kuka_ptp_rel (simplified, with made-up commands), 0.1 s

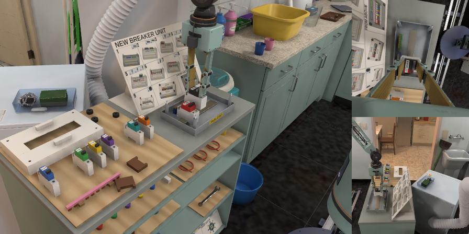R joints -16 32 115 0 33 106, 679 187 967, -1 0 -100, -100 0 1, 43. Torso joints 125. Base. Camera 84 1038 1511, 52 -65 -55, -75 -65 6

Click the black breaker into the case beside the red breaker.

PTP_REL {A1 -0.11, A2 0.79, A3 0.31, A4 -0.01, A5 -1.13, A6 0.13}
GRIP(31.1)
